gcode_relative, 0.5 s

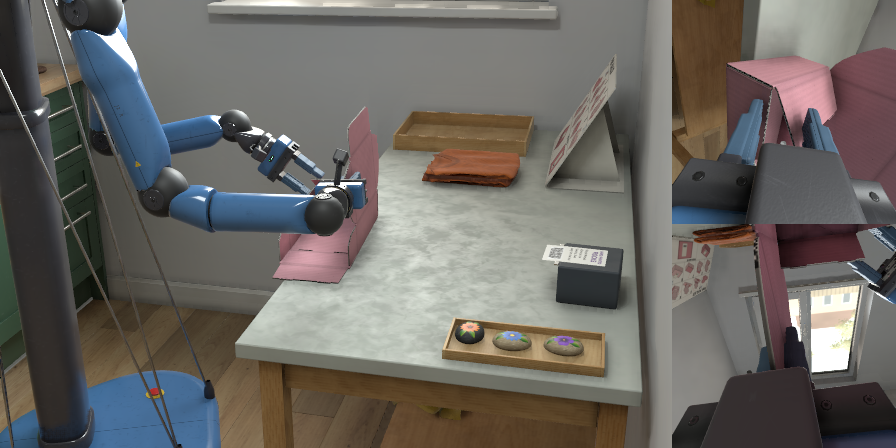R 563 -172 923, 40 92 -2, -91 40 -8, 7. L 503 47 848, 75 -31 -58, 54 -22 82, 45. Base. Camera 269 -1942 1530, 13 92 -37, 99 -15 -3

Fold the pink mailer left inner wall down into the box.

T1 G91 G1 X0.0 Y0.4 Z-0.6 A0.0 B0.0 C0.0 S0.5
T2 G91 G1 X-1.1 Y-15.6 Z-23.0 A10.9 B20.5 C-0.4 S60.8
